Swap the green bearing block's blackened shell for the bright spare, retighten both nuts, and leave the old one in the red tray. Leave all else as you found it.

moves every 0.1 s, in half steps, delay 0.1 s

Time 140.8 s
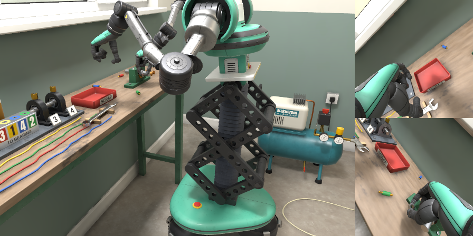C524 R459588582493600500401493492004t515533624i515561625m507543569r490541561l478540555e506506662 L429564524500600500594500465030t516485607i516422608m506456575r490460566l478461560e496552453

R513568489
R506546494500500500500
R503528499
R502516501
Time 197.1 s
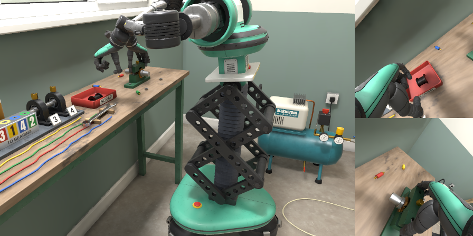C524 R446585606502600503535496593096t516491623i522612620m505610625r489603622l471604603e492508634 L428577536500600500593500464029t516484607i516422607m506456574r490460566l479461559e487522449

hold
hold
R497490501
R495488502
R495492502
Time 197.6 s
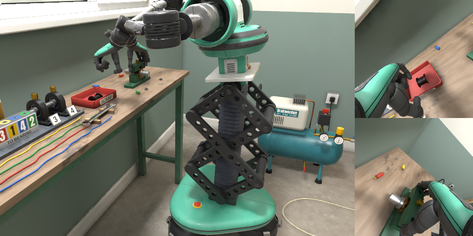C524 R446584606502600503535496593096t515491623i522612620m505610625r489603622l471604603e492507634 L428577536500600500593500464029t516484607i516422607m506456574r490460566l479461559e487522449

R496502503
R496506503
R496504503
R497502501
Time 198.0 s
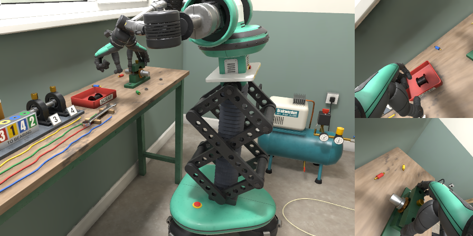C524 R446584606502600503536496593096t514491623i521612620m504610625r488604622l471604603e492508634 L428577536500600500593500464029t516484607i516422607m506456574r490460566l479461559e488522449

R500500500
R498500499
R496502500
R497504501
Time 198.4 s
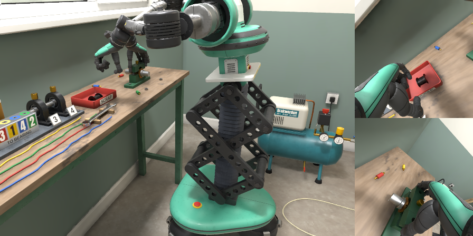C524 R446585606502600503536496593096t514491623i521612620m504610625r488604622l471604603e492508634 L428577536500600500593500464029t516484607i516422607m506456574r490460566l479461559e487522449

hold
R497504501
hold
hold
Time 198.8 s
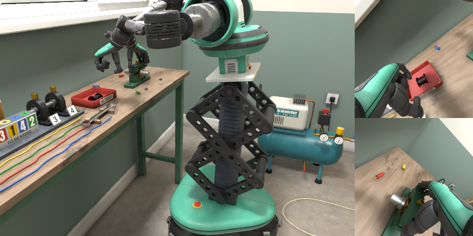C524 R446585606502600503536496593096t514491623i521612620m504610625r488604622l471604603e492508634 L429577536500600500593500464029t516484607i516422607m506456574r490460566l479461559e487522449

R497500501
R497494501
R497490501
R497488501
R498488499t500522502r501499500
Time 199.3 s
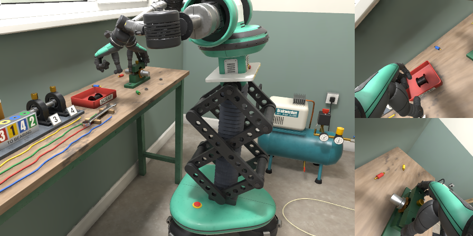C524 R446585606502600503536496593096t514491623i521612620m504610625r488604622l471604603e492508634 L428577536500600500593500464029t516484607i516422607m506456574r490460566l479461559e487522449

hold
hold
Rr502501500
hold
R500494500499500497500
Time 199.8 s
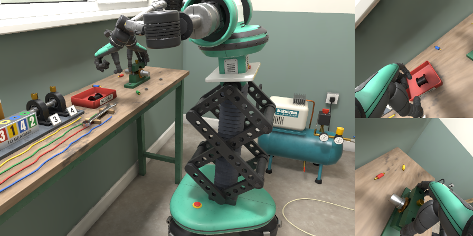C524 R446584606502600503536496593096t514491623i521612620m504610625r487604622l471604603e492508634 L428577536500600500593500464029t516484607i516422607m506456574r490460566l479461559e487522449

R503494499498500495500r502498500
R503496499498500495500
R503498499
R503500499499500497500r501502500
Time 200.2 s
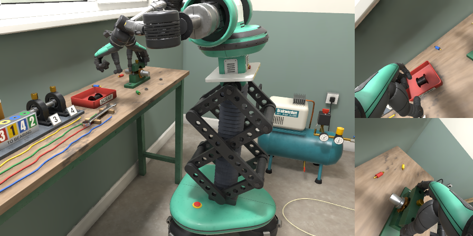C524 R446584606505600502536496593096t515491623i521612620m505610625r488603622l471604603e492508634 L428577536500600500593500464029t516484607i516422607m506456574r490460566l479461559e488522449

R503502499
Rr501500500
R501498498i498475506r501498500
hold
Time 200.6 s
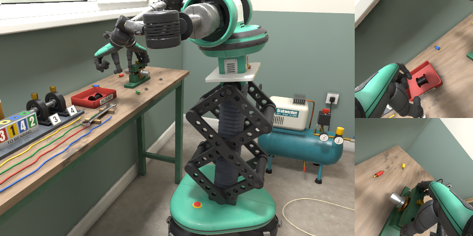C524 R446585606506600502536496593096t515491623i522612620m505610625r488604622l471604603e491509634 L428577536500600500593500464029t516484607i516422607m506456574r490460566l479461559e487522449

hold
Ri499474506r501501500
hold
hold
Ri499475506r501499500
hold
R501496498
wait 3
R500496500
R498498499501500503500
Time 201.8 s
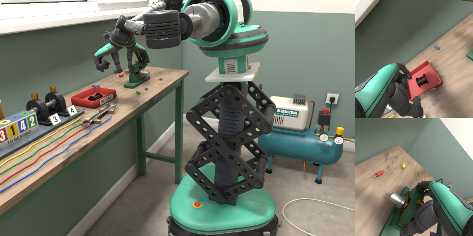C524 R446585605506600502536496593096t516491623i521613620m505610625r488603622l471604603e491509633 L428577536500600500593500464029t516484607i516422607m506456574r490460566l479461559e487522449

R497498501502500505500
R498498499502500505500
R498496499502500505500
R500498500
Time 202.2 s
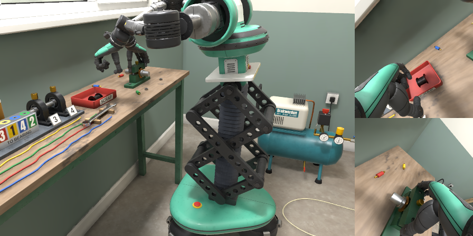C524 R446585606504600502536496593096t515491623i521613620m504610625r488603622l471604603e491509634 L428577536500600500593500464029t516484607i516422607m506456574r490460566l479461559e487522449

R501500498
R501500498
hold
R501496498
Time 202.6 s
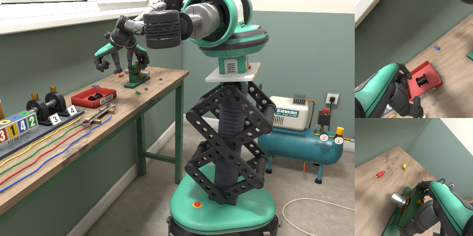C524 R446586606502600503536496593096t515491623i521613620m504610625r488603622l471604603e491509634 L428577536500600500593500464029t516484607i516422607m506456574r490460566l479461559e488522449

Rt497522502r502500500
hold
R501500498
R501504498
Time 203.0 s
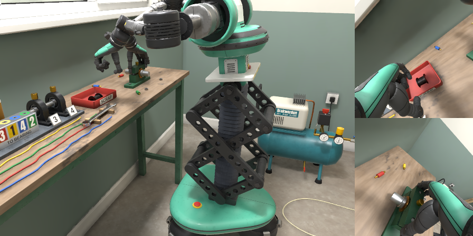C524 R446586606502600503536496593096t515491623i521613620m504610625r488604622l471604603e491509634 L428577536500600500593500464029t516484607i516422607m506456574r490460566l479461559e487522449

R501506498
R501506498
hold
hold
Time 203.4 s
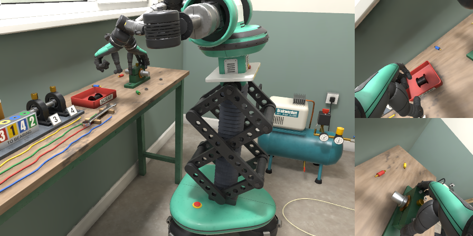C524 R446588605502600503536496593096t515491623i521613620m505611625r488604622l471604603e491510633 L428577536500600500593500464029t516484607i516422607m506456574r490460566l479461559e487522449

hold
R501500498t499511502i499487504m500490501r501500500
Rt499500500i500500501m500500501r499500500
Rt500499500i500501500m500501500r500501500l500501500
Rt500499500i500500499m500501499r500502500l500502499
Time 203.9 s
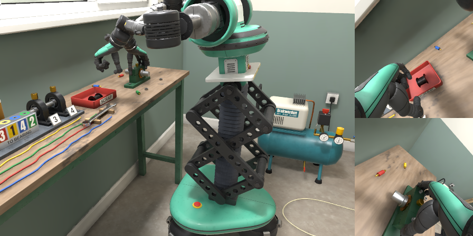C524 R446588605503600503536496593096t515490623i522615619m505612625r488604622l471604603e491510633 L428577536500600500593500464029t516484607i516422607m506456574r490460566l479461559e487522449

Rt500498500i500499499m500501498r501503499l500503498
Rt500498500i500501499m500502498r501503499
Rt500492497i499508494m500506495r500509495l500507495
Rt500485492i499511491m499508493r500511494l500511492
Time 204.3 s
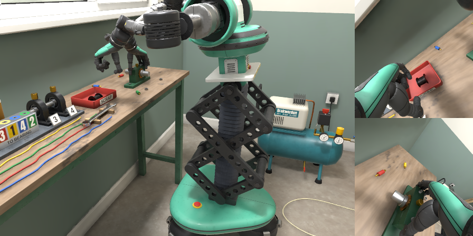C524 R446588605502600503536497593096t515486622i522616618m505614623r488607621l472605602e491510633 L428577536500600500593500464029t516484607i516422607m506456574r490460566l479461559e487522449

Rt501487492m499504495r500510494l500509493
Rt499495496i500503498m500500499l500504497
Rt500501500i500498502m500498501l500502498
Rt500502501i500496504
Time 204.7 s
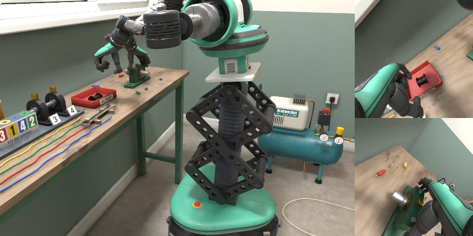C524 R446588605502600503536497593096t515474615i521626610m504620617r488619615l472615595e491510633 L428577536500600500593500464029t516484607i516422607m506456574r490460566l479461559e487522449

Ri500496503l500501499
Ri500496503
Rt500501500i500496503
Ri500496503
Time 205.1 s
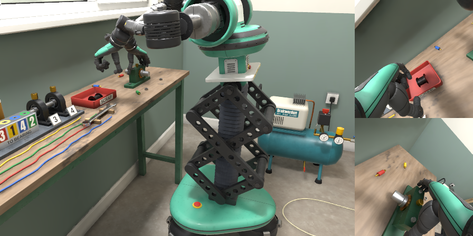C524 R446588605502600503536497593096t515475616i521622614m504619618r488619614l472614595e491510633 L428577536500600500593500464029t516484607i516422607m506456574r490460566l479461559e487522449

hold
hold
R502496501
hold
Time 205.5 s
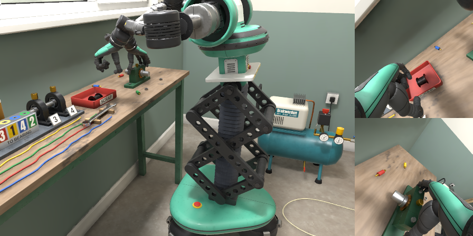C524 R446588605502600503536496593096t515476616i521618617m504619618r488619614l472614595e491510633 L428577536500600500593500464029t516484607i516422607m506456574r490460566l479461559e487522449

R500490500499500502500
R500482500495500504500
R502466501495500504500
R502448501
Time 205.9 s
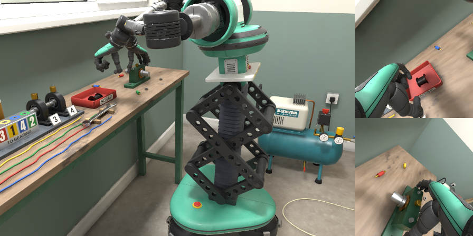C524 R446584605500600501536499593096t515476616i521618617m504619618r488619614l472614595e492507636 L428577536500600500593500464029t516484607i516422607m506456574r490460566l479461559e487522449

R502446501
R500454500
R500472500
R500488500
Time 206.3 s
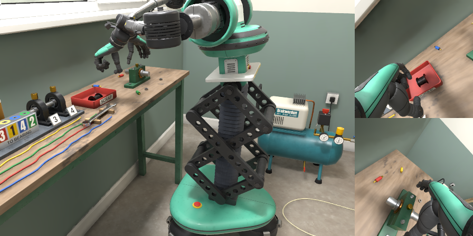C524 R446575605500600501536499593096t515476616i521618617m504619618r488619614l472614595e493503637 L428577536500600500593500464029t516484607i516422607m506456574r490460566l479461559e487522449

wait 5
R500500500
hold
hold
Rm500498500
Rt500502502i498497503m500483503r499491503l500501500
Rt500506504i496492505m500447492r499457502l501479510
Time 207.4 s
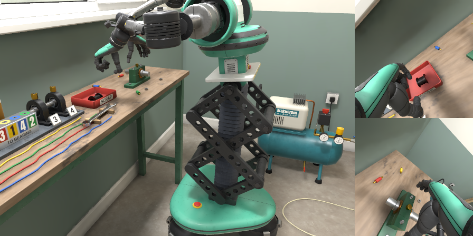C524 R446575605500600501536499593096t515476616i521618617m504618618r488619614l472614595e494503637 L428577536500600500593500464029t516484607i516422607m506456574r490460566l479461559e487522449

Rt502510506i495489506m501433469r501428477l504444507
Rt501510505i496491504m502449457r502438456l507430478
Rm502479471r502468457l506451456
Rt499503501m501495488l503482464
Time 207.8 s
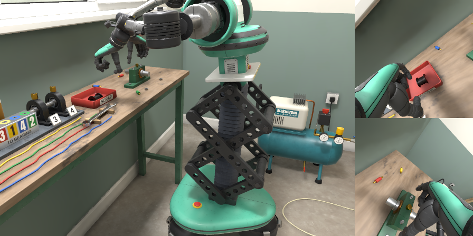C524 R446575605500600501536499593079t516485622i516608623m505549590r489547593l476557599e493503637 L428577536500600500593500464029t516484607i516422607m506456574r490460566l479461559e487522449

Rm500499494r501499489
hold
Rl500500498
R501498503500498500500t500508501i500490502m500500499l500500496 Lt500498499i501503500
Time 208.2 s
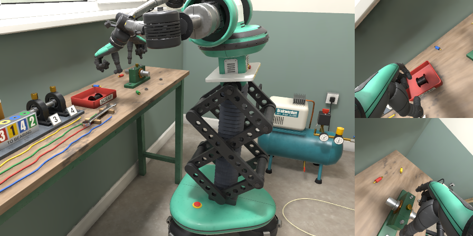C524 R446575605500600501536499593072t515488623i515606623m506544576r490540568l479539564e494503637 L428577536500600500593500464029t516484607i516422607m506456574r490460566l479461559e487522449

R507498516505488498500t500514501i500485502r500500499 Lt500493499i501509500
R517496535511476497500t500516501i500484501 Lt500497500i500502500
R528492561510460499500t499514500i500488500 Lt500497499i500503499m500500499r500500498l500499499
R538488583505446498500t499514500i500488500 L505498503t500498499i500504500m500500501r499500500l500500501
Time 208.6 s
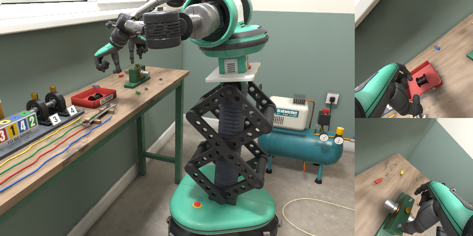C524 R448574609501600504527496596052t515501624i515591625m506544575r490540566l478539560e495501639 L428577536500600500593500464022t516479607i517428608m506456574r490460566l479461559e487522449

R546486594501438498500t500513500i500487500 L514500517500494500500m500500501r500500501l500500501
R547488595499438497500t500512500i500488500 L525500533500488500500t500498500r500500501
R547488595501438498500t500510500i500490500 L542502556500480500500t500500501i500501500
R546488594500438500500t500507500i500495500 L557504573500476500500t500498500i500503499m500500499r500500499l500500499e426522559
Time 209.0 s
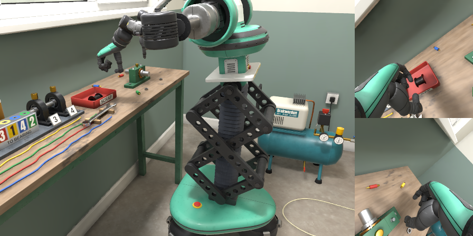C524 R456572628499600506485494599028t515517624i515576625m506544575r490540566l478539560e509493660 L431577539500600500595500468018t516477606i517431608m506457575r490460566l479461560e485523450

R546488594500436500500t500501500i500496500 L566504583500472500500t501499500i500501500l501500500
R548490594501436498500i500499500e665542599 L566502583499470502500i500501500
R548490594501438498500t501506499i501492499m500500499r500500499l501500499e681576585 L568506584498470499500t501499500i500499500
R547488597501438498500t501502500i500499500m500500499r500499500l501500500e694590556 L566508583498472499500i500499500m500500501
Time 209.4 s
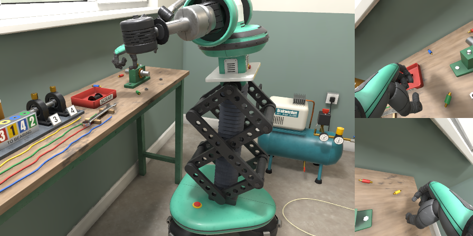C524 R467570649496600505437494578020t515522624i515570625m506544575r490540566l478539560e548499686 L446578558500600500600501490016t517476606i517433607m506457574r490460566l479461560e463531472

R544488593500438500500t500505499i500494499r500500499e690610524 L560514577500476500500t500499500e442534628
R543492583498442499500t500499500i499503500m500500501r500500501 L552528566500480500500e459514614
R534490570500456500500 L536546550500488500500e474492584
R523494545502470501500t500498501 L525570533e488506558
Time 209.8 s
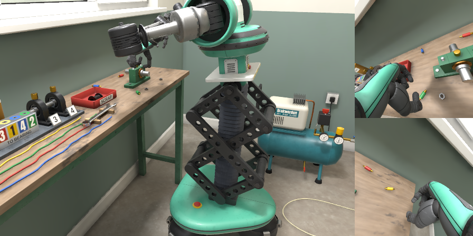C524 R474567666495600502413494548013t515526624i515566625m506543574r490540566l479539560e577516688 L456581572500600500600500506015t517474606i517432607m506457574r490460566l479461560e455535492

R511498522502484501500e531520490 L519580524501498498500e497526537
L516578520e503536531
L512560516e505530524
L509538512
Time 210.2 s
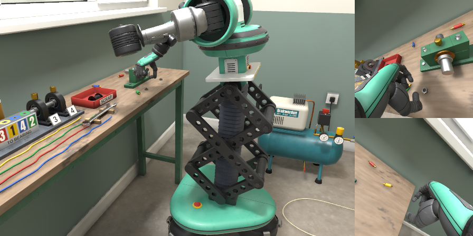C524 R478567672494600502407493535017t515524624i515569625m506544575r490540566l479539560e586523686 L461597578500600500600500508015t517474606i517432607m506457575r490460566l479461560e453539502

L506518506
hold
hold
L498500499
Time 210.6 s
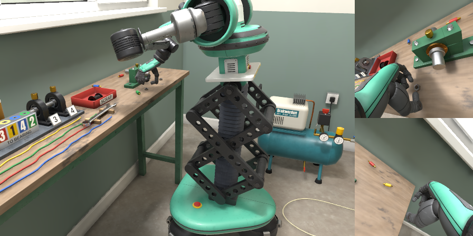C524 R478567672494600502407493536017t515524625i515569625m506544575r490540566l479539560e586523686 L463602579500600500600500508015t517474606i517432607m506457575r490460566l479461560e454541504

L495506497500498500500
L494514494500496500500
L494522494500494500500
L493528496
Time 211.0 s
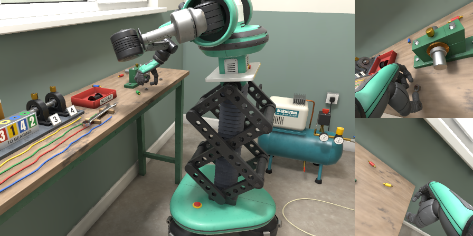C524 R478567672494600502407493536017t515524625i515569625m506544575r490540566l479539560e586523686 L462603579500600500600500509015t517474606i517432607m506457575r490460566l479461560e454542503

L497524498500498500500
L498516499
L500508500
hold
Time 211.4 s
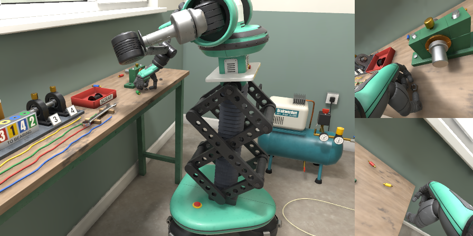C524 R478567672494600502407493536017t515524625i515569625m506544575r490540566l479539560e586523686 L461608578500600500599500512015t517474606i517432607m506457575r490460566l479461560e455544503

Li500500501
hold
Lt500497500i500502501
L500500500t500495500i500504500
R500498500 Li500504500
Li500505500
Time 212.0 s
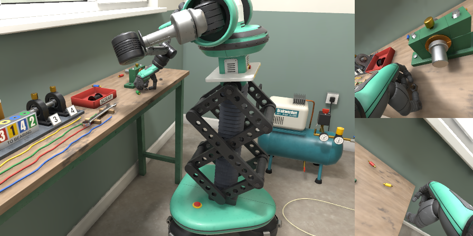C524 R478567672494600502407493536017t515524625i515569625m506544575r490540566l479539560e586523686 L461608578500600500599500512012t517472606i517434607m506457575r490460566l479461560e455544503

Lt500498500
Li500504500
Lt500498500i500504500
Lt500499500i500500501
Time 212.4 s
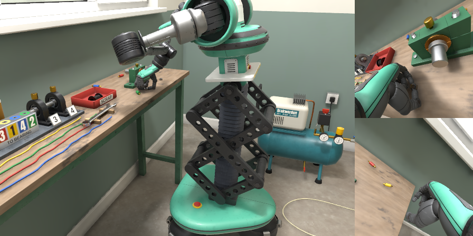C524 R478567672494600502407493536017t515524625i515569625m506544575r490540566l479539560e586523686 L461609578500600500599500512006t517469606i518438607m506457575r490460566l479461560e455544503

L500496500t500499499i500501499m500500499l500500499
L500490500500498500500t501498498i501502498m500500497r500500497l500500497
L499478502500496500500
L498464503500490500500t500497499i500504499m500500497r500500497l501500497e494486510
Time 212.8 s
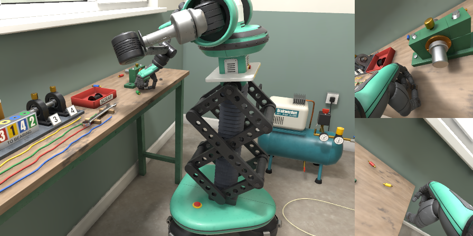C524 R478567672494600502407493536017t515524625i515569625m506544575r490540566l479539560e586523686 L461608578500600500599500512005t517468606i518439607m506457573r490460565l479461558e455544503

L493444508500482500500m500500497r500500497l501499497e489474524
L489428512500474500500m500500497e485458535
L488420514500468500500m500500497r500500497l500499498e484442541
L487418516500468500500m500500497r500499498l500499498e485432544
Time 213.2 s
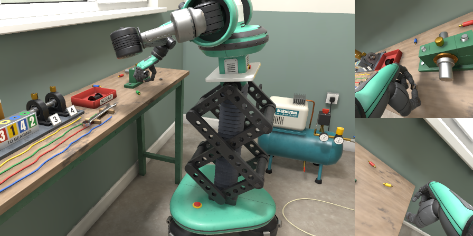C524 R478567672494600502407493536017t515524625i515569625m506544575r490540566l479539560e586523686 L459597580500600500597500524004t518468606i518439608m506456569r490460561l479460555e453539507

L480430523498472499500e489432544
L471448532498478499500i501504498m500500497r500499498l500499499e493434542
L459470544500488500500e499436543
L450492552500496500500e502444545
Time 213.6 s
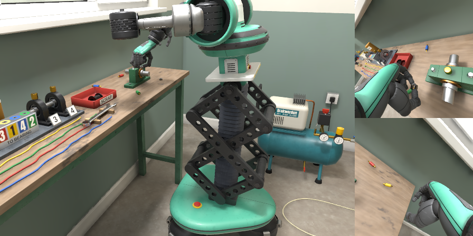C524 R478566672494600502407493536017t515524625i515569625m506544575r490540566l479539560e586523686 L455582585500600500590500544004t518467606i518439608m506456566r490459559l479459553e450525516

L451504551m500499499r499499499e505456544
L460510542e506470538
L476514526e506484526
L490512510e504488514
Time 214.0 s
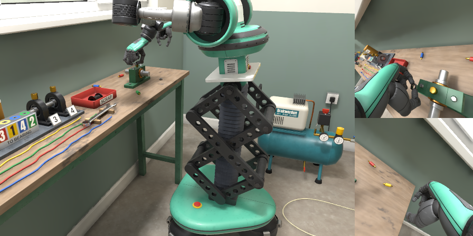C524 R478567672494600502407493536017t515524625i515569625m506544575r490540566l479539560e586523686 L445582595500600499589500546005t518467606i518439608m506456564r490458557l479459552e451515525

L499508502e502496505
Le500498500
hold
hold
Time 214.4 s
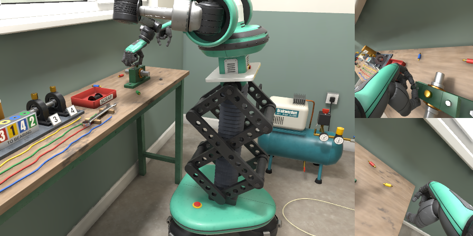C524 R478567672494600502407493536017t515524625i515569625m506544575r490540566l479539560e586523686 L444584596500600500589500545005t518467606i518439608m506455564r490458557l478459552e452514527

L501502498
L501506498
L500508500
L500508500
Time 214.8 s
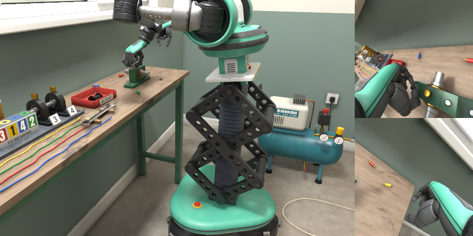C524 R478567672494600502407493536017t515524625i515569625m506544575r490540566l479539560e586523686 L444585596500600500589500545005t518467606i518439608m506455564r490458557l478459552e451514527

L500506500
L502504501
L502504501
L502502501501504498500
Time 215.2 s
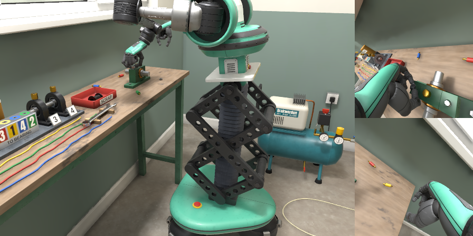C524 R478567672494600502407493536017t515524625i515569625m506544575r490540566l479539560e586523686 L443586596500600500589500545005t518467606i518439607m506455564r490458557l478459552e451515527

L500502500501528498500
L500502500500554500500
L500500500500568500500e495476447
L500500500500572500500
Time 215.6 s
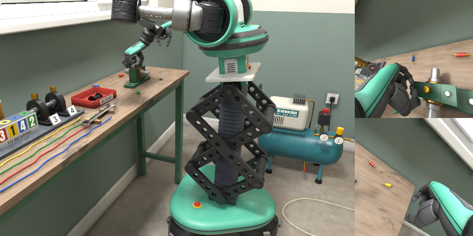C524 R478567672494600502407493536017t515524625i515569625m506544575r490540566l479539560e586523686 L443587596500600500598500521005t518467606i518439607m506455564r490458557l478459552e451514523

L500500500500572500500
L499502502500572500500e500490438
L499500502502572501500
L499500502502566501500e505492441
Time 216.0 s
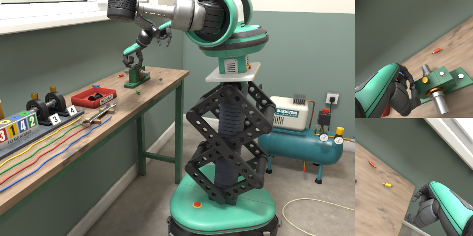C524 R478567672494600502407493536017t515524625i515569625m506544575r490540566l479539560e586523686 L443587596500600500595500469005t517467606i518439607m506455564r490458557l478459552e451510510

L499500502502542501500
hold
L500500500
hold
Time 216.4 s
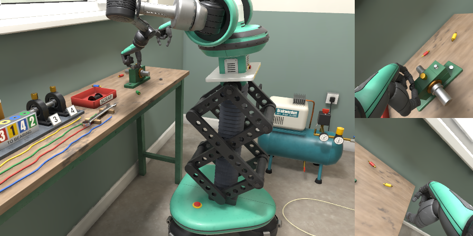C524 R478566672494600502407493536017t515524625i515569625m506544575r490540566l479539560e586523686 L443587596500600500584500446005t517467606i518439607m506455564r490458557l478459552e451509503

Lt500498500
Lt500499500i500501500
Lt500501500i500499500
Lt500502500
Lt500503501i500498500
Lt500503501i500498500
Lt499505500i499495500m500500502r500500501l500501501
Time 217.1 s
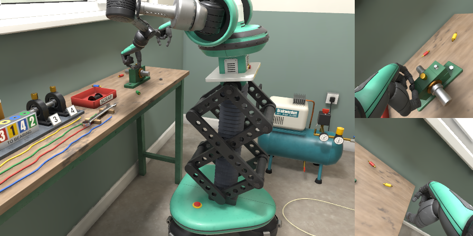C524 R478567672494600502407493536017t515524625i515569625m506544575r490540566l479539560e586523686 L443587597500600500584500446008t517470607i518437608m506455564r490458557l478459552e451509502

Lt500504500i499495500m500501505r500500502l500500503
Lm500501507r500501506l501502505
Lm500500506l501501504
Lm500500505r500500503l500500502
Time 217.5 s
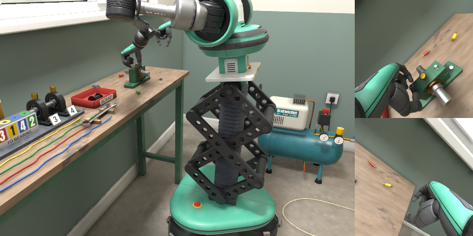C524 R478567672494600502407493536017t515524625i515569625m506544575r490540566l479539560e586523686 L443587597500600500584500446015t517474607i517432608m506457570r490459562l479460556e451509503

L500498500r500500502l500500502
L500496500m500500502r500500502
L500486500l501501502
L502476501r500500501
